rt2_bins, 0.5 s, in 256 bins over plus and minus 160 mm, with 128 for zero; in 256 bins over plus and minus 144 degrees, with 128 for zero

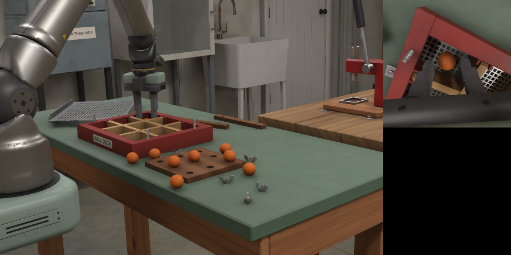R 526 289 43, 0 1 -100, 52 -85 0, 37. Base. Camera -275 -988 369, 58 78 -24, 79 -61 -5

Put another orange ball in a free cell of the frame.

0 97 72 169 128 128 139 153 128 128 128
